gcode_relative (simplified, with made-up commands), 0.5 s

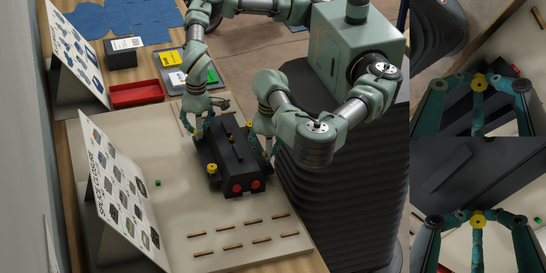R 504 1 109, 0 0 -100, 93 37 0, 24, tips 0 -20 146, 18 10 146, -17 9 146. L 341 162 111, 0 0 -100, 25 97 0, 23, tips 0 22 146, 17 -8 146, -16 -8 146. Base. Camera 844 1470 1291, -19 -76 -62, -97 26 -2

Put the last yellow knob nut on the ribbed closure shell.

T1 G91 G1 X-0.4 Y-0.4 Z-3.5 A-0.2 B0.1 C-48.0 S9.1
T2 G91 G1 X-1.6 Y0.3 Z-6.9 A0.0 B0.3 C-10.5 S8.4
